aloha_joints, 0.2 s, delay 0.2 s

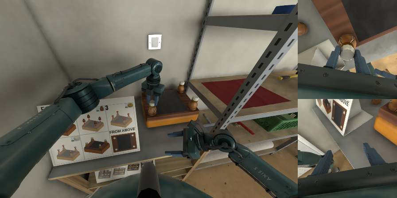R joints 0 47 -23 130 -105 56 -37, 341 -94 115, 23 79 -57, 96 -27 0, 76. L joints 84 0 -79 56 78 -96 -154, 547 -19 188, 0 1 -100, -48 -88 -1, 35. Torso joints 423. Base. Head 0 39. Camera 115 0 562, 78 0 -63, 0 -100 0
[1.464, 0.007, -1.371, 0.982, 1.367, -1.682, -2.693, 0.32, 0.006, 0.827, -0.397, 2.265, -1.840, 0.971, -0.648, 0.69, 0.423, 0.000, 0.000, 0.000, 0.001, 0.681]

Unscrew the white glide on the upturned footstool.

[1.440, 0.006, -1.331, 0.991, 1.320, -1.699, -1.884, 0.20, 0.004, 0.827, -0.398, 2.262, -1.840, 0.969, -0.652, 0.69, 0.424, 0.000, 0.000, 0.000, 0.003, 0.680]
